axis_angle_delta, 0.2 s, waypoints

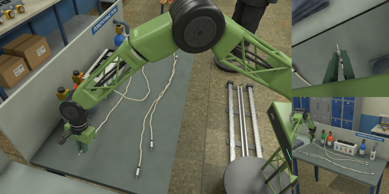R 1011 225 60, 5 17 -98, 96 -29 0, 13. Base. Camera 693 628 797, 10 -71 -69, -99 -14 0

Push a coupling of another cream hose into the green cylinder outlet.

position: 0.0 -1.5 1.8; rotation: 0.00 0.00 -1.00 10.0; gripper: 0.0
